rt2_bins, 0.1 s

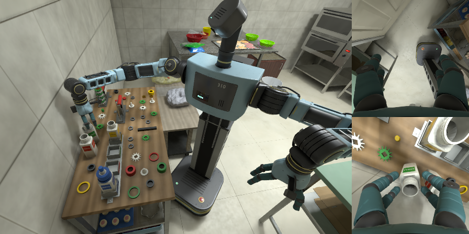R 453 -524 1008, 0 0 -100, 35 94 0, 45, tips 19 -30 131, 19 31 131, -19 31 131, -19 -31 131. L 362 340 1140, 0 0 -100, 0 -100 0, 112, tips 19 66 131, 19 -66 131, -19 -66 131, -19 66 131. Base. Camera 733 192 1628, -64 -39 -66, -56 83 5

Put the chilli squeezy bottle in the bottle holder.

0 128 128 128 128 128 128 152 128 128 128 128 128 128 128 128 128 128 128 128 128 128 128 128 128 128 0 128 128 128 128 128 128 128 128 128 128 128 128 128 128 128
